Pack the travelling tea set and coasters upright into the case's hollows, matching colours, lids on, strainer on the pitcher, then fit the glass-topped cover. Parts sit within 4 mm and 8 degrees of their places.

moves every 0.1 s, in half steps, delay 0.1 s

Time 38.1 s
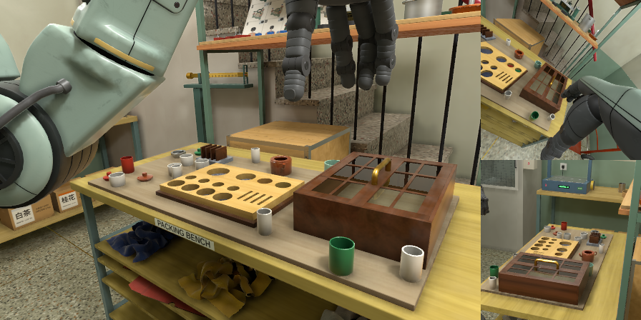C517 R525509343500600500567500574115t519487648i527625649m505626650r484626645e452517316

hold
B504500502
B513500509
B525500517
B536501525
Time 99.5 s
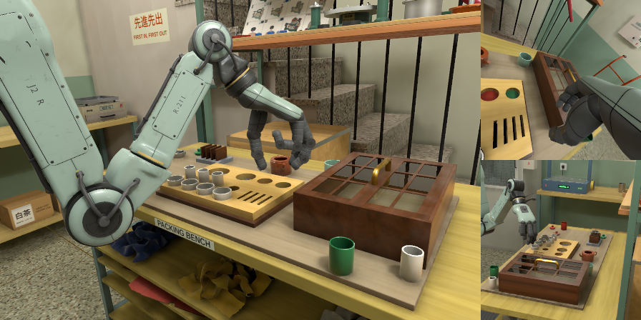C517 R520553403500600497600500508048t519522649i531589650m508590650r487548580e440558368

R569500420500514500500
R571498419501512497500
R572500421501512497500
R570500422499514498500
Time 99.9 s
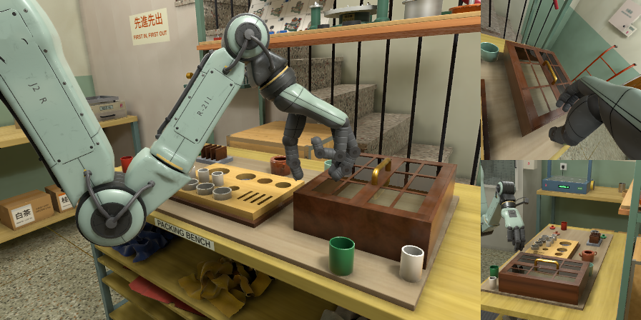C517 R536553385500600498600500498048t519522649i531589650m508590650r487548580e449556365

R569500420499514498500
R570500422501514497500
R568502423502514499500
R563512430500512500500
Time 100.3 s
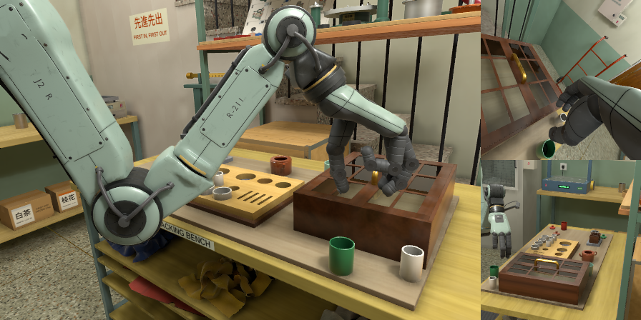C517 R552553367500600500599500487048t519522649i531589650m508590650r487548580e459552360

R555524441499510498500
R535542462499510498500
R516556483499510498500
R506556495
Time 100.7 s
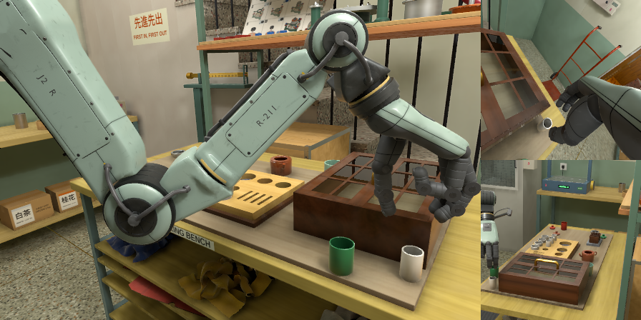C517 R562560355499600500598501479048t519522649i531589650m508590650r487548580e460552357

R501546502499504498500
R499526503
hold
hold
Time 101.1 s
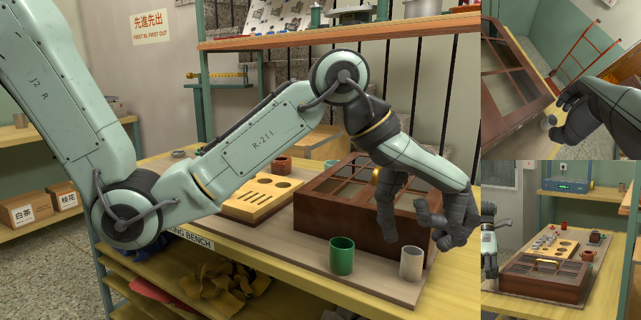C517 R562568355499600500597500477048t519522649i531589650m508590650r487548580e457553358

hold
R500508504t500504500i500496500m500496500
R501518506t500506500i500494500m500495500
R500522504i500494500m500495500
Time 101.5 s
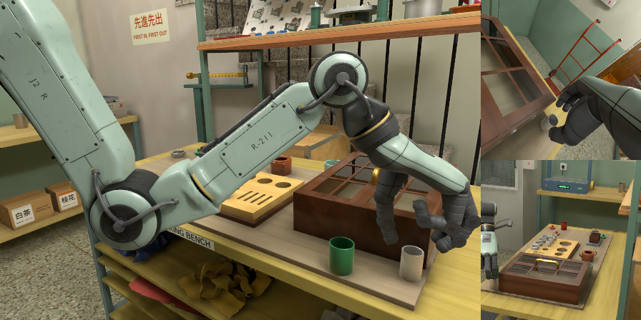C517 R562569356500600500597500477045t519524649i531588650m508588650r487548580e456554358

R499522503t500505500i500494500m500495500
R500522500t500505500i500494500m500495500
R500522500t500505500i500494500m500495500
R498514501t500505500i500494500m500495500
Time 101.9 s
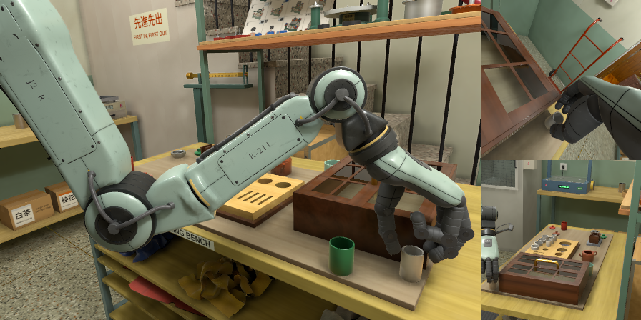C517 R562574356500600500597500477031t520531649i531580650m508581650r487548580e454554358

Rt500505500i500494500m500495500
R500498500t500505500i500497500m500495500
Rt500502499m500499499
Rt500506498i499497499m500498499r500500499
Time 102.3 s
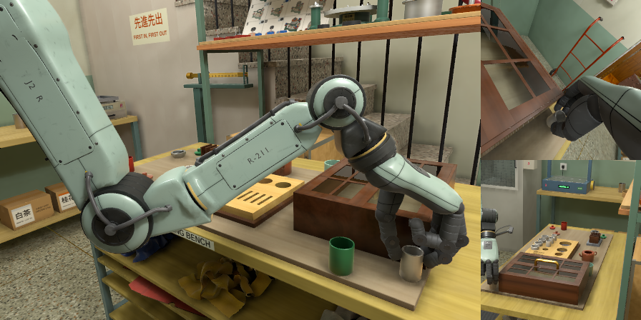C517 R562575356500600500597500477024t520533650i531576651m508577651r487548580e454554358

R500496500t501510497i499494498m500497498r500500497
R500480500t501512497i499493498m500495498r500500496
R500458500500498500500
R500430500500492500500r500500497
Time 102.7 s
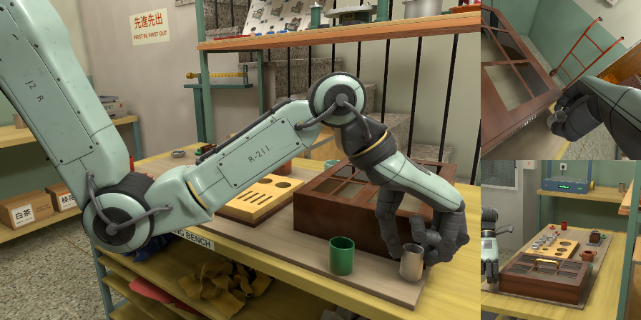C517 R562572356500600500597500477023t519534649i531575650m508577650r487549577e456554358

R496414502500490500500r500500497
R487418514500490500500r500500497
R475434531500488500500r500500497
R458458550501488502500r500501497
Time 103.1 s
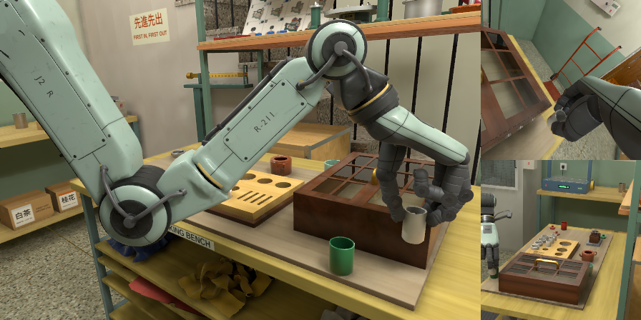C517 R559554359501600500599499486023t519534649i531575650m508577650r487549573e462551358

R444480567501488502500
R435494576500486500500r500501497
R431498580501486502500
R430500583501486502500
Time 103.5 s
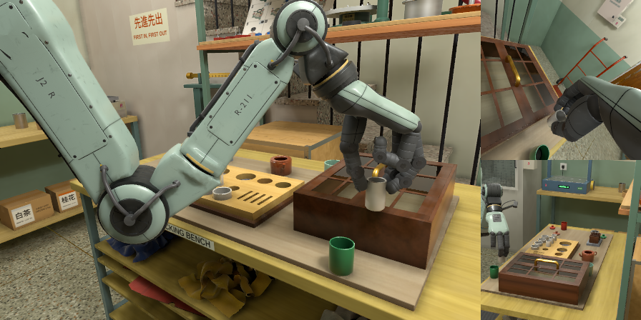C517 R545551375501600500600499495023t519534649i531575650m508577650r487550569e454554363

R431502585501486502500r500501498
R428502584501486502500
R428502584501486502500
R430502583501486502500
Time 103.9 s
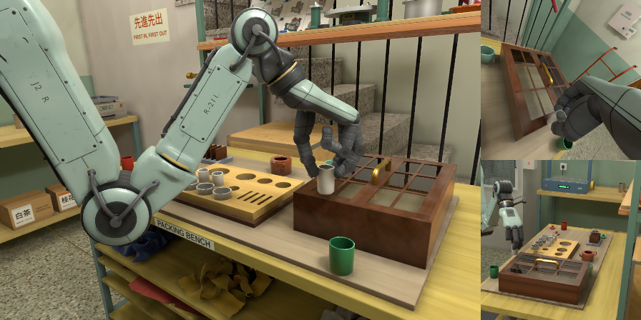C517 R532551392501600500600499505023t519534649i531575650m508577650r487551567e445557367

R430500583501486502500
R430500583501486502500
R430500583501486502500
R430502583501486502500
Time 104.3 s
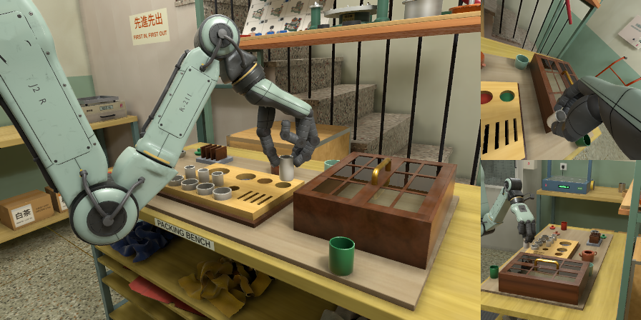C517 R516551410501600499599499515023t519534649i531575650m508577650r487551567e438558370

R430502583501484502500
R428500584503484501500
R432502582503486501500
R439514574501488502500
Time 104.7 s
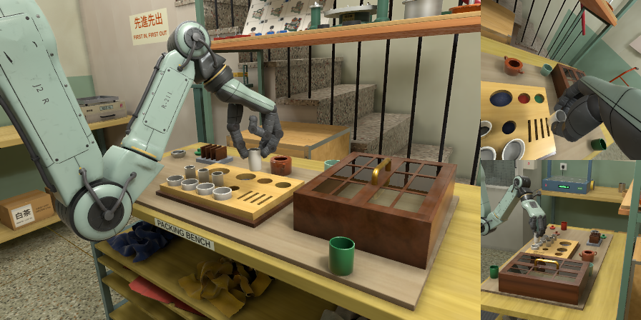C517 R498551430501600500596499527023t519534649i531575650m508577650r487551567e433558374

R447526563501488502500
R465544540501490502500
R485556519501490502500
R496556505
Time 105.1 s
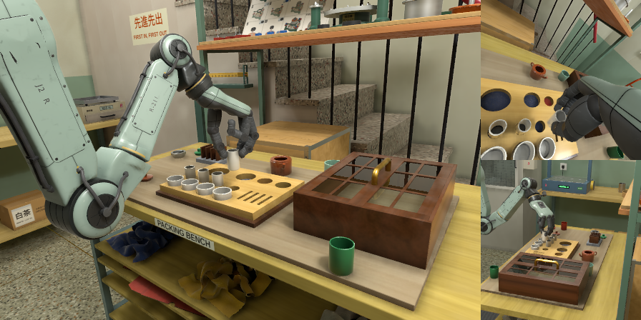C517 R490558440501600499594500534023t519534649i531575650m508577650r487551567e429559371

R500546500503496501500
R500526500
hold
hold
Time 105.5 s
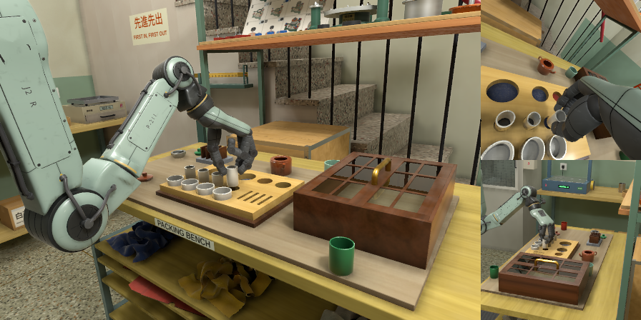C517 R490566440500600500593500537023t519534649i531575650m508577650r487551567e426560366

hold
R501502502
R501506502t502511498i499493498r499501500
R501514502
R500520500
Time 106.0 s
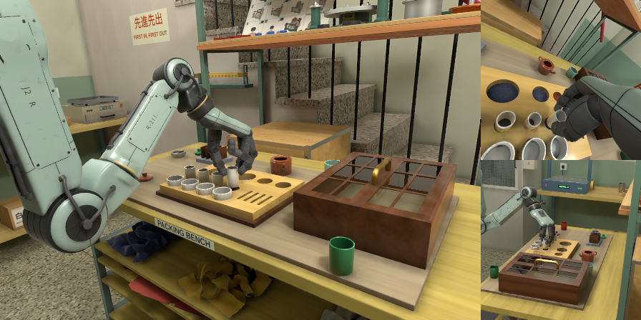C517 R490567440500600500593500537023t519534649i531575650m508577650r486551567e425560366

R500522500
R500524500
R500516500
hold
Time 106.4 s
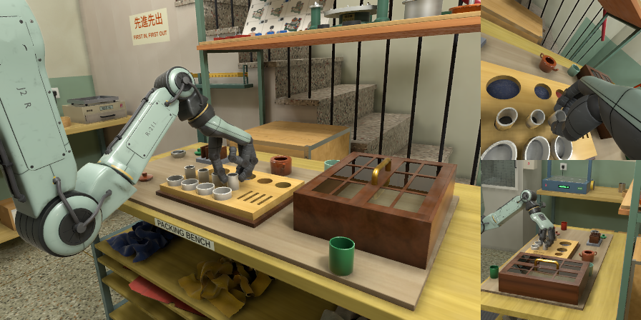C517 R490573441500600500593500537023t520534649i531575650m508577650r486552567e424560363

hold
R500498500t502508498i499495498m500497499
Rt501503500i500498500m500499500
R500498500t500499500i500501500m500501500
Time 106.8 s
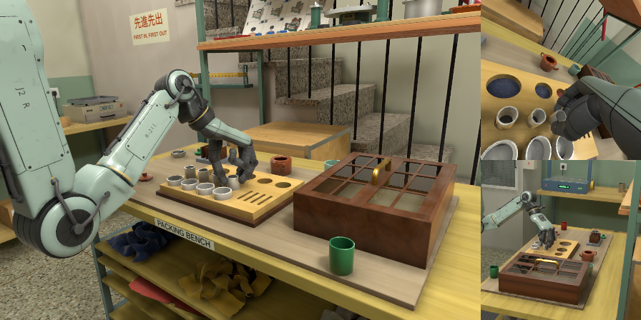C517 R490572441500600500593500537023t520534649i531575650m508577650r486552567e424560363

hold
Rt500499500i500501500m500501500
Ri500501500m500501500
R500498500t500497500i500503500m500503500
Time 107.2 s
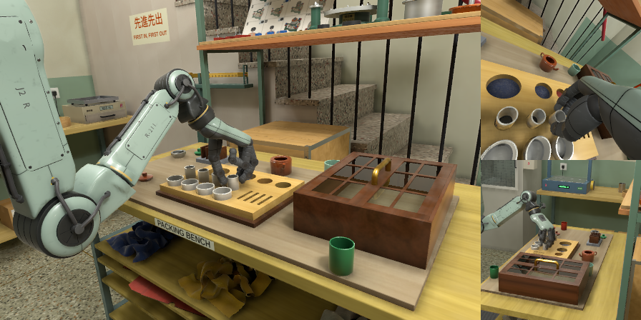C517 R490572440500600500593500537027t520532649i531577651m508578650r486552567e424560363

R500496500t500494500i500508500m500507500r500499503
R500482500t500492499i499510499m500510500r500499506
R501468502t500491499i499511499m500511500r501499506
R509464513t500490500i500511500m500511500r501499507
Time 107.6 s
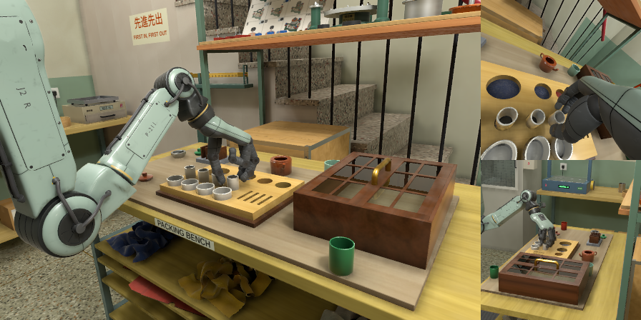C517 R490569440500600500593500537041t520526649i531585650m508586650r486551571e425560365

R521470528500498500500t500489500i500511500m500511500r500499506
R538478548500494500500t500489500i500511500m500511500r500498505
R549486565498492501500t500489500i500511500m500512500r500499503
R556492575500492500500t500489500i500511500m500511500
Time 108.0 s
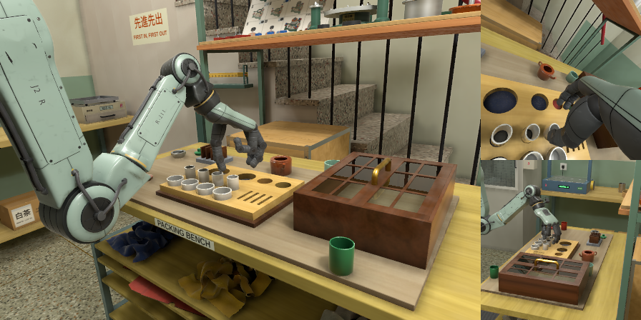C517 R496563449500600500592500539067t520513649i531599650m508600650r486549578e434557377

R560498577502492499500m500507500r500500501
R559500576502492499500m500502500
R557500577502492499500
R558502578502492499500
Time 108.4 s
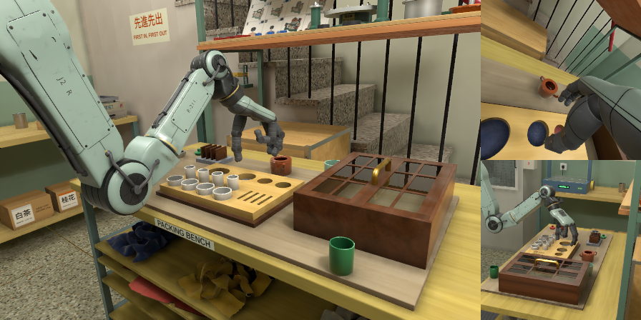C517 R509563466500600500589501545085t520504649i531608650m508608650r486548580e444551391

R560508577502492499500
R556516570501492497500
R548522563501492497500
R531526543
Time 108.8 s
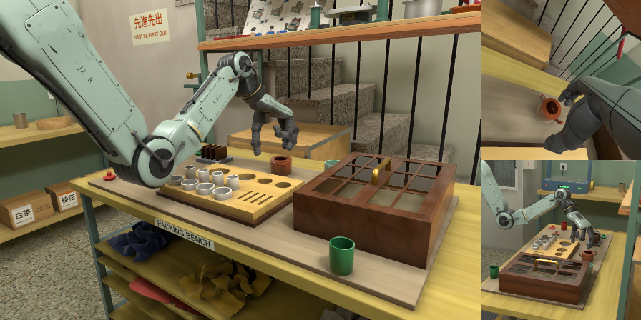C517 R522565482499600499586501551085t520504649i531608650m508608650r486549580e453544402

R516526523504498498500
R505516509
R501506502
hold
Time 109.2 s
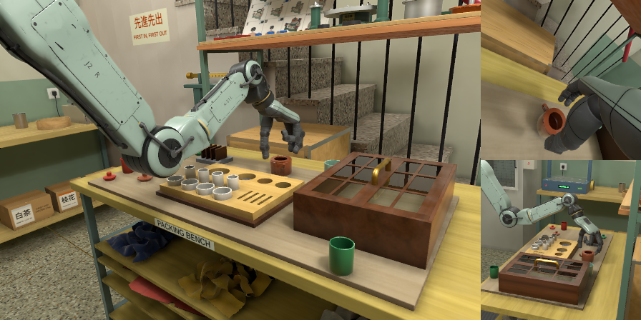C517 R525570487500600500585500552085t520504649i531608650m508608650r486549580e454543403

hold
R500510496t500502500i500498500m500498500
R501518493t500505500i500495500m500495500
R500522496
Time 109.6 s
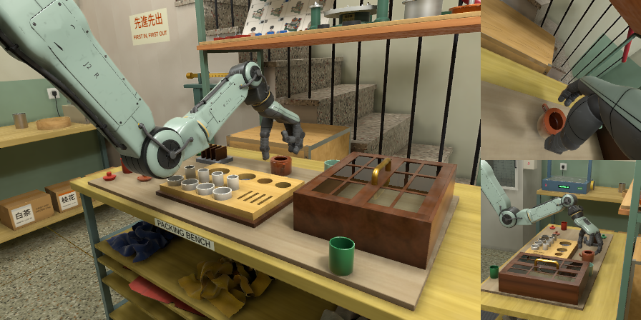C517 R525571486500600500585500552084t520505649i531607650m508607650r486549580e453544402

R499524498t500505500i500495500m500495500
R500524500t500504500i500495500m500495500
R500520500t500504500i500495500m500495500
R500512500t500504500i500495500m500495500
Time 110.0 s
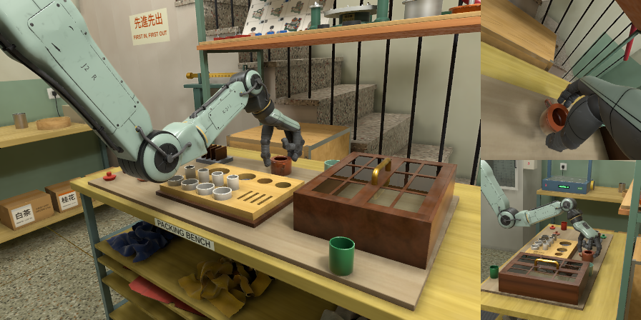C517 R525576486500600500585500552071t520510649i531600650m508601650r486549580e453545400

Rt500504500i500495500m500495500
Rt500504500i500495500m500495500
Rt500504500i500495500m500495500
Rt499500500i500499500m500499500
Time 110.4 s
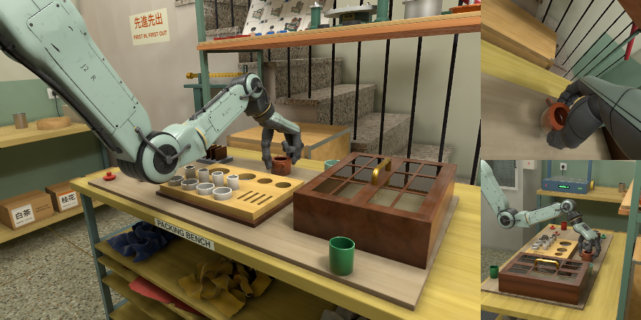C517 R525577486500600500585500552062t520514649i531595650m508595650r486549580e452545400

Rt500504500i500499500m500499500r500500499
Rt500508500i500497500m500497499r500500497
R500496500t501511499i499496500m500496499r500500496
R499480498500496500500
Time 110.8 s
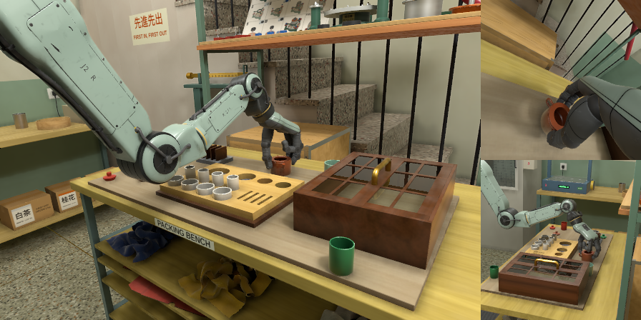C517 R525577486500600500585500552061t520515649i531595650m508595650r486549577e452545400

R495462498500492500500t501511499i499494499m500494499r500500497
R480450497500482500500i500493499r500500497
R464446491500472500500r500500497
R446456487500466500500r500501497
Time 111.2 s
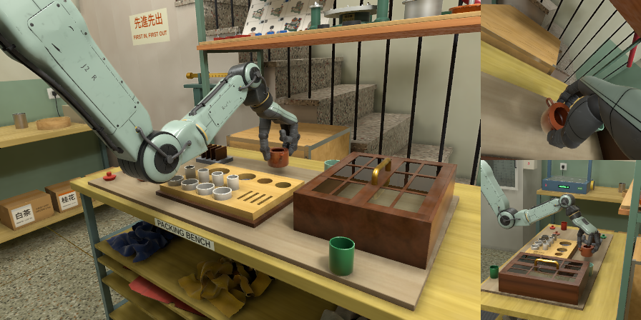C517 R521567485501600500577499563060t520515649i531594650m508594650r487549573e452545400

R434470484498464501500t500511499r500501497
R427484481499464503500
R426492482501466502500r500501497
R426498482499466503500
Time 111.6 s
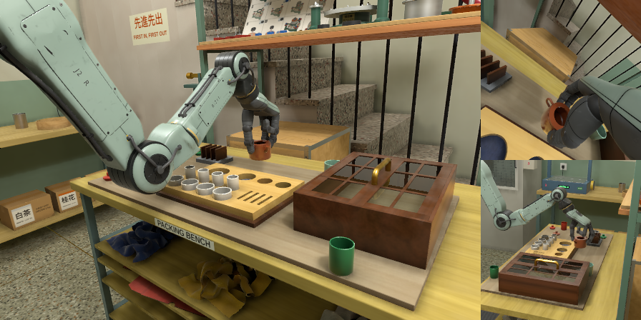C517 R506563481501600501558499582060t520515649i531594650m508594650r486550570e447549394

R424500483499464503500
R424502483498464501500r500501498
R426506482498464501500
R427512481499466503500
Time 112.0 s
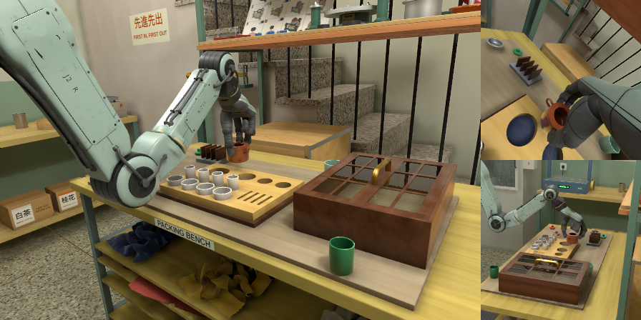C517 R489563477501600500533500594060t520515649i531594650m508594650r486551568e442553388

R431516483499468503500
R453520490501476502500
R475524495501488502500
R490518498
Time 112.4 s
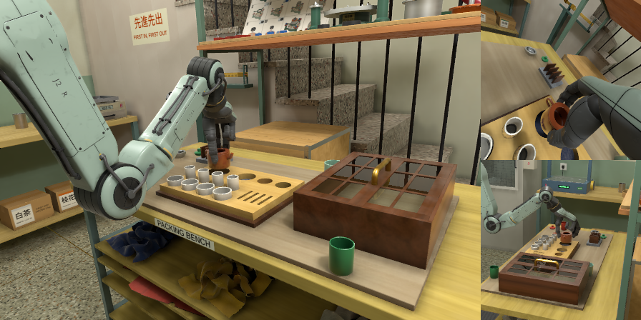C517 R478567475501600501516499599060t520515649i531594650m508594650r486551567e437555383

R497506499
hold
hold
R500502500
R501506502
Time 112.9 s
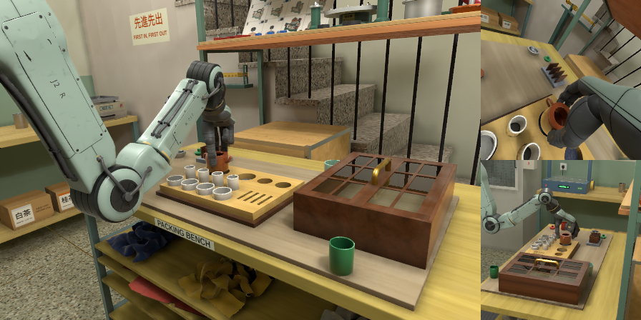C517 R478568475500600501516499599060t520515649i531594650m508594650r486551567e437556382

R500512500
R500518500
R500522500
R500524500
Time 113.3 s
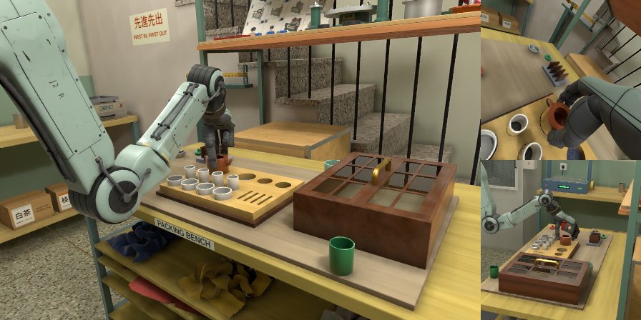C517 R478572475500600500516500599060t520515649i531594650m508594650r486551567e436556381

R500516500
hold
hold
Rt502511499
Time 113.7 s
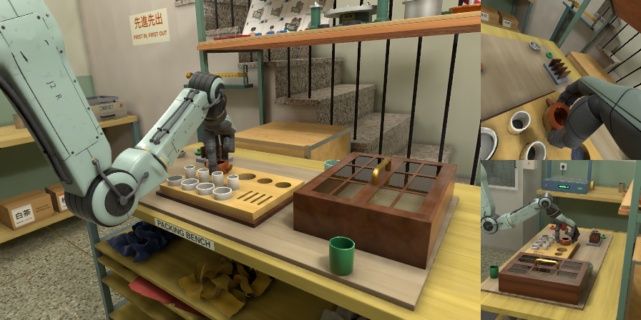C517 R478574475500600500516500599060t520515649i531594650m508594650r486551567e436556380

hold
Rt501506500i499497500m500497500
Rt499500500i500499500m500501500
Ri500501500
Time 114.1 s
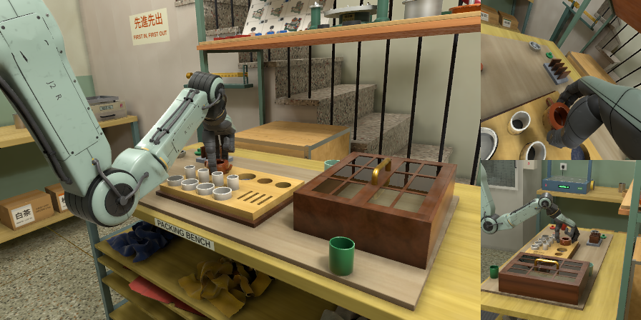C517 R478574475500600500516500599061t521515649i531595650m508594650r486551567e436556380

R500498500t499499500m500501500
Ri500501500m500501500
Rt500499500i500501500m500501500
R499498498t500495500i500505500m500505500r500500501
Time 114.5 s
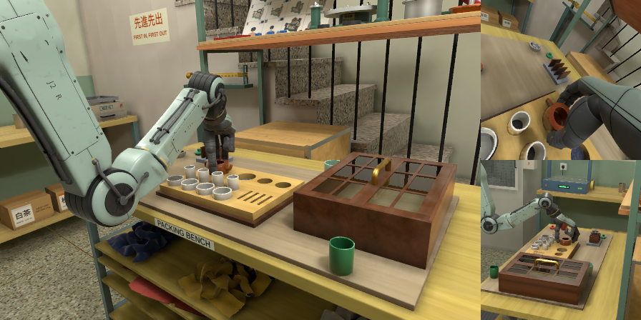C517 R478574475500600500516500599064t520513649i531596650m508596650r486551567e436556380

Rt500493500i500508500m500508500r500498506
R500490500t500495500
R500474500t500498500r500499506
R511462499r500499507
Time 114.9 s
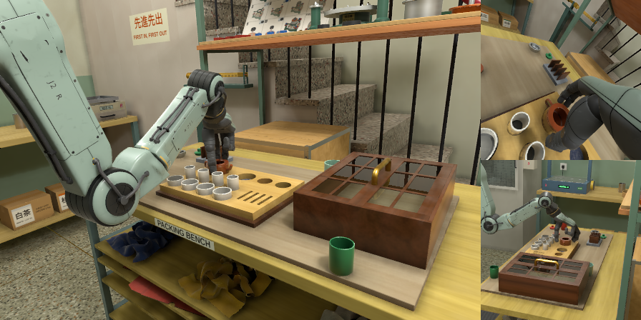C517 R478571475500600501516499599077t520507649i531604650m509604650r486549573e436556381

R526462498t500501500r500499506
R549468495498502501500
R573478494498504501500r500500502
R590486492500506500500
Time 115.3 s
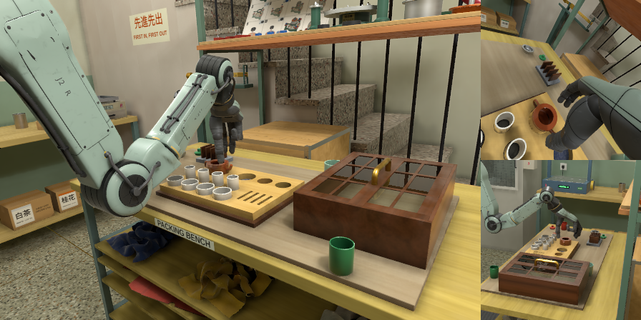C517 R489564474500600500518500598077t520508649i531604650m509604650r486548579e443553386

R598492490500506500500
R601496491500506500500
R599498492499506498500
R598500490499506498500
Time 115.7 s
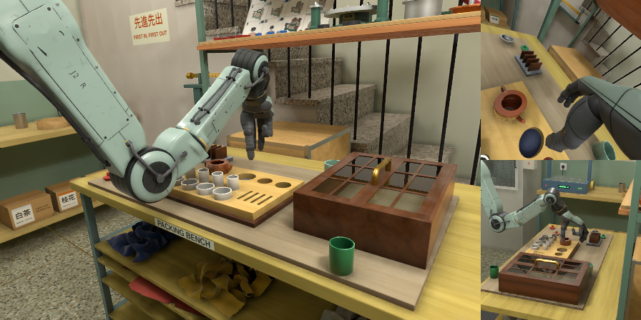C517 R511563472499600500522500597077t520508649i531604650m509604650r486548580e455548390

R598500490501506497500
R598500490501506497500
R598500490502506499500
R599500492502506499500
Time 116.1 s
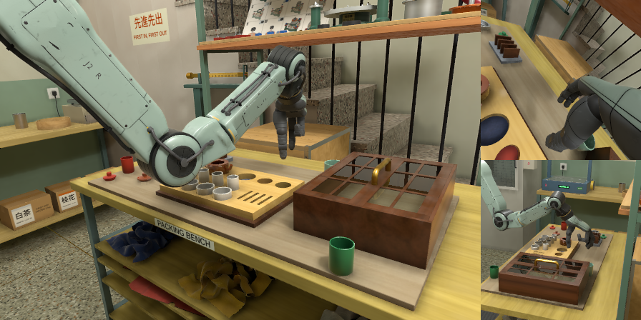C517 R533563470499600500526500596077t520508649i531604650m509604650r486548580e468541392

R597504491499506498500
R595508492499506498500
R590512492
R571518493501504497500
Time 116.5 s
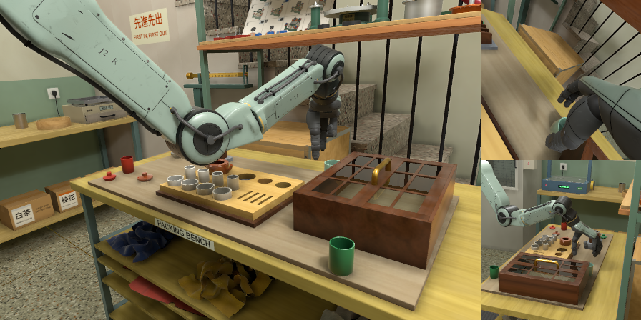C517 R555565468499600499530501595077t520508649i531604650m509604650r486548580e481532394

R546522497
R522520500501502497500
hold
R498502501
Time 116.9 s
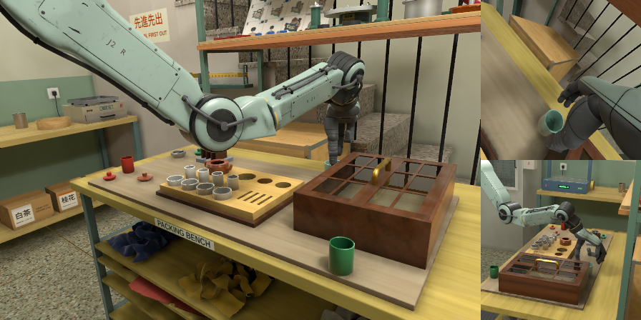C517 R561569467499600500531500595077t520508649i531604650m509604650r486548580e484529394

hold
hold
R499510498t500503500i500497500m500496500
R499518498t500504500i500495500m500495500
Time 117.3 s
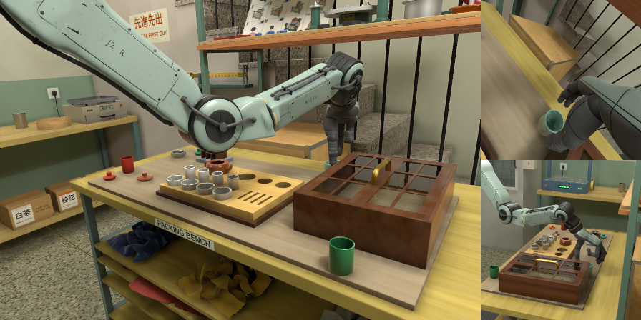C517 R561570467500600500531500595074t520509649i531603650m508602650r486548580e484529394

R499522498m500495500
R499524498t500504500i500495500m500495500
R499524498t500504500i500495500m500494500
R500520500i500495500m500494500
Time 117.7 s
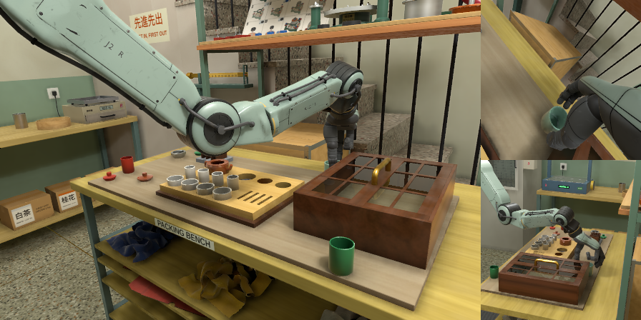C517 R561575467500600500531500595065t520513649i531597650m508596650r486548580e483530394

R500512500t500504500i500495500m500494500
Rt500504500i500495500m500494500
Rt500504500i500495500m500494500
Rt500504500i500494500m500494500
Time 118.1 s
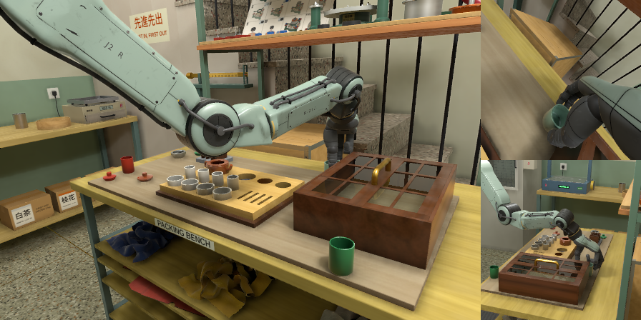C517 R561576467500600500531500595053t520518649i531591650m508589650r486548580e483530394

Rt500504500i500494500m500494500
Rt499500500i500494500m500499500
Ri500494500m500500499
Rt500504499i499499499m500497498
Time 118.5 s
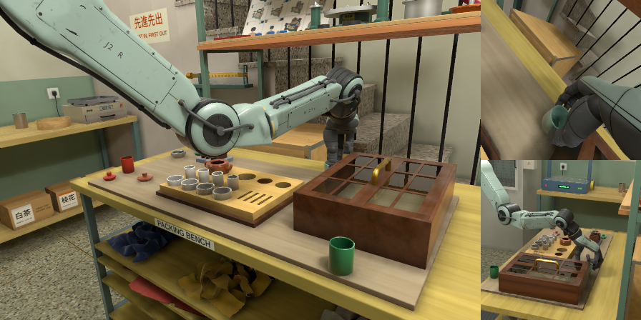C517 R561576467500600500531500595050t519517649i531585650m508587651r486548580e483530394

Rt501510499i499498499m500494498r500500498
R500496500t502514499i499497499m500493499r500500496
R498480501500502500500t501513499
R494462501i499495499r500500496
